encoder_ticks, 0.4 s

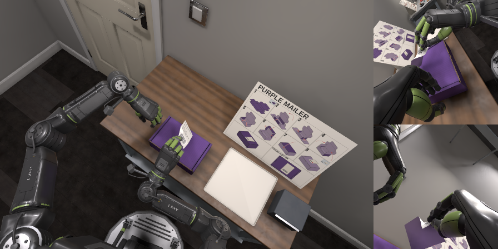R joints 41 11 -77 107 -67 -93 74, 507 -7 1015, 92 -22 -31, 31 -4 95, 0, tips 14 47 122, 24 48 124, 6 51 124, -10 43 56, -22 42 51. L joints 81 33 -68 69 109 -84 -61, 546 140 983, 0 0 -100, 8 100 0, 25, tips 15 -27 125, 21 -67 126, 4 -67 126, -13 -68 122, -28 -69 110. Torso joints 403. Base. Camera 219 -92 1810, 41 9 -91, 35 -93 7
2513,2173,1171,3266,1286,996,2887,0,14,47,122,24,48,124,6,51,124,-10,43,56,-22,42,51,2964,2428,1270,2830,3283,1094,1358,25,15,-27,125,21,-67,126,4,-67,126,-13,-68,122,-28,-69,110,403,0,0,2048

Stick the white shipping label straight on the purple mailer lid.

2536,2238,1155,3333,1355,1072,2798,0,20,74,106,19,34,116,4,33,113,-10,43,56,-21,41,52,2974,2388,1270,2760,3277,1084,1332,25,15,-27,125,21,-67,126,4,-67,126,-13,-68,122,-28,-69,110,403,0,0,2048
